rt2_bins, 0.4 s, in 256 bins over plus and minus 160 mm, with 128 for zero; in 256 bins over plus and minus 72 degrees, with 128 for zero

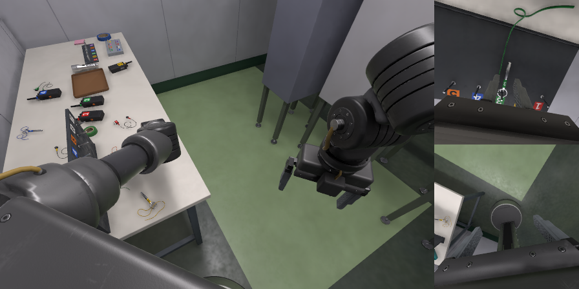R 376 -91 352, 0 0 -100, 0 -100 0, 110. L 344 554 115, -79 61 -9, -61 -79 0, 30. Base. Camera 122 28 744, 60 23 -76, 35 -94 0

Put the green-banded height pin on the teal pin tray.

0 128 128 128 128 128 128 0 115 139 126 128 128 128 208 128 128 128
